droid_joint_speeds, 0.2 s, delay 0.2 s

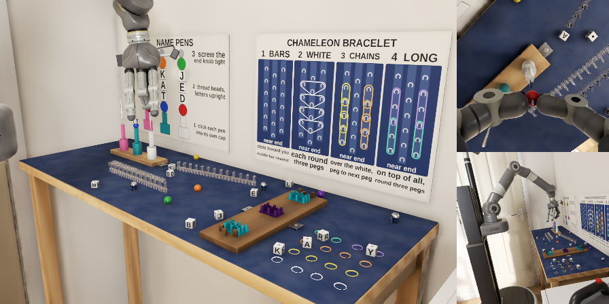R joints -23 35 -10 94 -18 61 142, 629 129 155, 2 -12 -99, -79 -61 5, 7, tips 0 -17 157, 30 110 169, 0 14 160, -30 100 174. Torso joints 762. Base. Camera -156 -706 336, 78 57 -26, 59 -81 0

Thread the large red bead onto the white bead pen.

[0.00, 0.14, 0.00, 0.03, 0.08, -0.20, 0.06, 1.00, 0.000, 0.000, 0.000, 0.000, 0.000, 0.000, 0.000, 0.000, 0.000, 0.000, 0.000, 0.000, 0.000, 0.000, 0.000, 0.00]
